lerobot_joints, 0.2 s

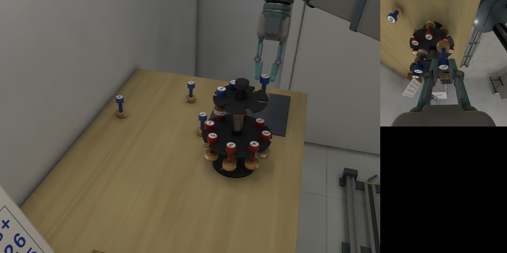R joints 37 94 93 93 21 -108 59, 570 -288 222, 1 42 -91, -100 2 0, 21. Torso joints 715. Base. Camera 526 562 664, 21 -79 -58, -96 -27 1
{"j1.pos": 36.5, "j2.pos": 94.1, "j3.pos": 93.5, "j4.pos": 93.5, "j5.pos": 21.2, "j6.pos": -108.0, "j7.pos": 58.7, "grip.pos": 22, "t1.pos": 715.0, "forward.pos": 0.0, "left.pos": 0.0, "turn_left.pos": 0.0}

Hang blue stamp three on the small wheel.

{"j1.pos": 35.5, "j2.pos": 94.0, "j3.pos": 92.6, "j4.pos": 92.6, "j5.pos": 21.4, "j6.pos": -107.5, "j7.pos": 59.7, "grip.pos": 12, "t1.pos": 715.0, "forward.pos": 0.0, "left.pos": 0.0, "turn_left.pos": 0.0}
